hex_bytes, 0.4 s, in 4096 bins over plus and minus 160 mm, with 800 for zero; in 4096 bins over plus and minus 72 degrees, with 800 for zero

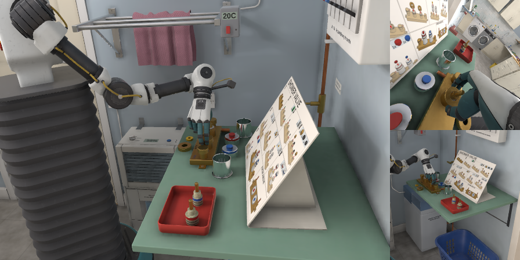R 2 532 1058, 0 100 0, -19 0 -98, 44, tips 16 17 124, 24 75 125, 7 76 125, -10 43 56, -22 42 51. Base. Camera 592, -3 43 90, 100 7 0

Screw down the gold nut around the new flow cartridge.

8087FE8038017FA5DB71B8046EC8258118AF80B8008A681A800800800800800800800800800
